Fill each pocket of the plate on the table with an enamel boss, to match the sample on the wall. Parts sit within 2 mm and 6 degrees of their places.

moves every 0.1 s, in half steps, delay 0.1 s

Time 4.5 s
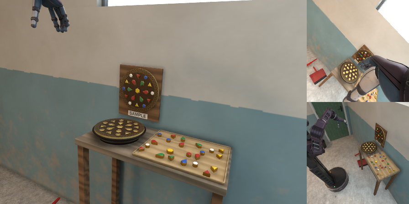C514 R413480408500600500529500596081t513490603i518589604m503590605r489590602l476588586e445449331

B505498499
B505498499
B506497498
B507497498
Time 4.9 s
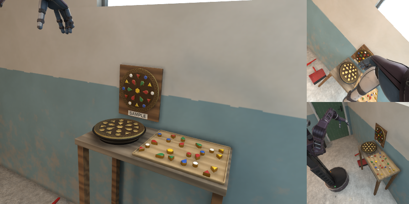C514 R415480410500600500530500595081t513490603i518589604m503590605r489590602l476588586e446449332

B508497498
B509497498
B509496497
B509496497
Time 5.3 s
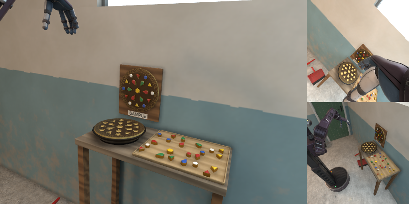C514 R419480413500600500530500595081t513490603i518589604m503590605r489590602l476588586e449449335

B509496498
B510496498
B510496497
B510496497
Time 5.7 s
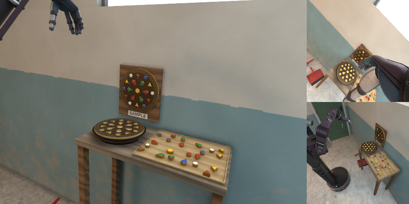C514 R422480416500600500531500595081t513490603i518589604m503590605r489590602l476588586e452449338

B510496497
B510496498
B510496498
B510496497
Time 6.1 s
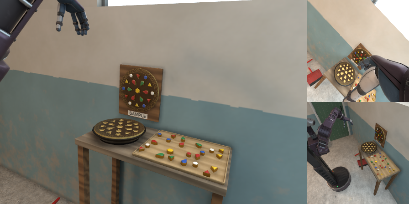C514 R426480419500600500532500595081t513490603i518589604m503590605r489590602l476588586e455449341

B510496497
B509496498
B508496498
B508496498
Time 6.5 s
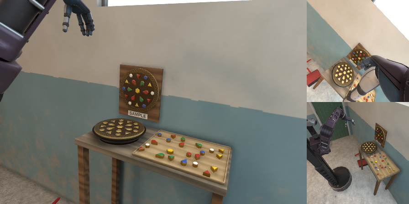C514 R430480422500600500533500595081t513490603i518589604m503590605r489590602l476588586e458449343

B508497498
B507497498
B507497498
B506498498
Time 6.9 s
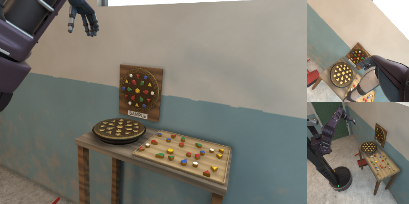C514 R433480424500600500533500594081t513490603i518589604m503590605r489590602l476588586e461449345

B505498499
B504498499
B503499499
B502499499
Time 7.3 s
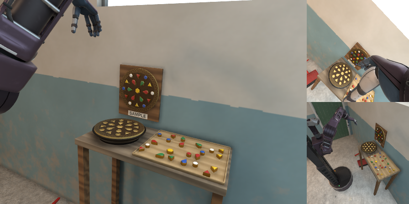C514 R434480426500600500534500594081t513490603i518589604m503590605r489590602l476588586e462449346

B502499500
hold
hold
hold
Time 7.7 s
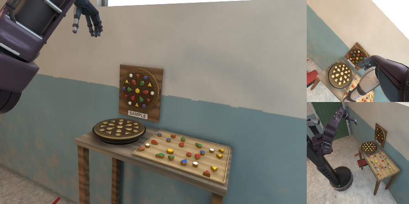C514 R435480426500600500534500594081t513490603i518589604m503590605r489590602l476588586e462449347

hold
hold
hold
hold
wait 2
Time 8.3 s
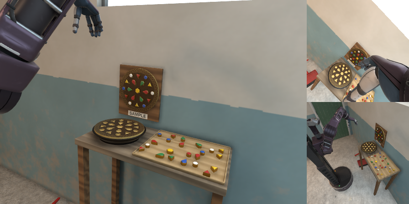C514 R435480426500600500534500594081t513490603i518589604m503590605r489590602l476588586e462449347

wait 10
B500497500
B498488500
B496474500
B494462500
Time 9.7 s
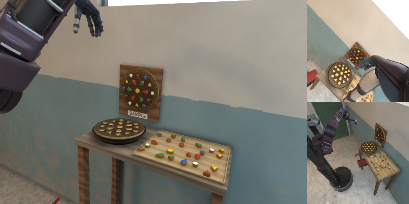C514 R438480424500600500534500594081t513490603i518589604m503590605r489590602l476588586e467449344

B493457500
B493461500
B495472500
B498485498
